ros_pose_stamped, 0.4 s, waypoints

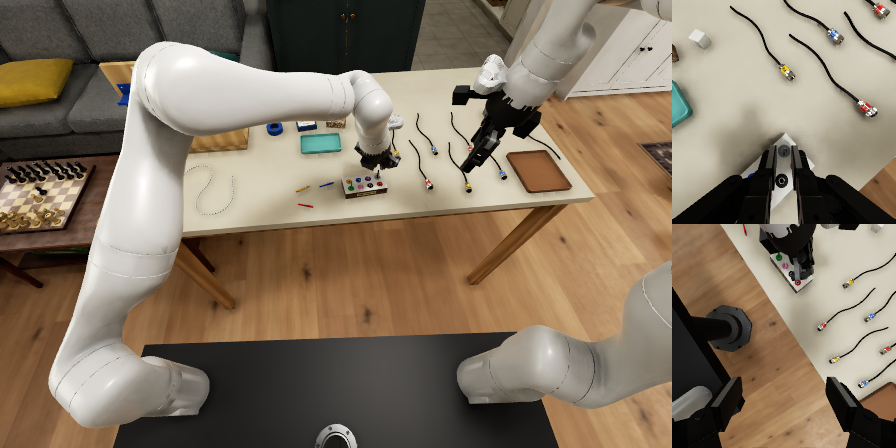R 451 -300 277, 10 13 -99, 87 -49 2, 85. L 609 -147 94, 37 -24 -90, -54 -84 0, 16. Camera 14 -2 693, 54 -2 -84, -3 -100 0
right_pose: {position: {x: 0.4511, y: -0.2999, z: 0.2770}, orientation: {x: -0.861, y: -0.502, z: -0.075, w: 0.031}}
right_gripper: {position: 0.0853}
left_pose: {position: {x: 0.6091, y: -0.1473, z: 0.0937}, orientation: {x: 0.934, y: -0.275, z: 0.217, w: 0.062}}
left_gripper: {position: 0.0160}

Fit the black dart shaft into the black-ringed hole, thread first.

left_pose: {position: {x: 0.6103, y: -0.1466, z: 0.0646}, orientation: {x: 0.934, y: -0.275, z: 0.218, w: 0.064}}
